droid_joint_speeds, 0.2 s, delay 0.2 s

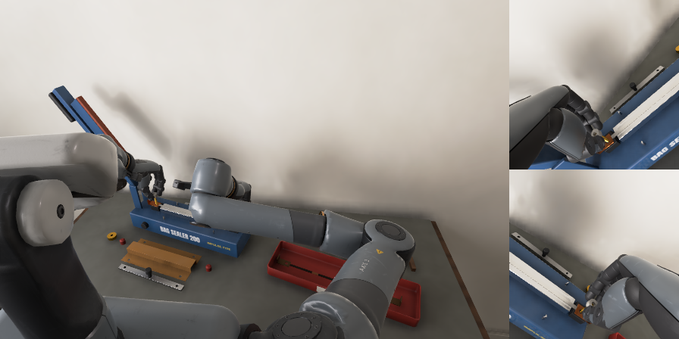R joints 65 48 -60 127 43 -106 95, 530 -56 123, 3 -2 -100, 96 -28 4, 8, tips 17 32 124, 24 57 125, 6 56 125, -13 41 60. L joints 42 63 -32 120 56 -75 35, 598 185 125, 5 2 -100, -94 34 -4, 8, tips 17 -34 123, 25 -59 125, 6 -59 124, -13 -41 60. Torso joints 530. Camera -93 -185 673, 83 9 -55, 10 -99 -2

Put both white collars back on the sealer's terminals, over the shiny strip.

[-0.09, -0.01, -0.11, 0.00, -0.14, 0.07, 0.04, 1.00, 0.000, 0.000, 0.000, 0.000, 0.000, 0.000, 0.000, 0.000, 0.000, 0.000, 0.000, 0.000, -0.13, -0.02, -0.06, 0.00, -0.14, 0.12, 0.01, 1.00, 0.000, 0.000, 0.000, 0.000, 0.000, 0.000, 0.000, 0.000, 0.000, 0.000, 0.000, 0.000, 0.001]
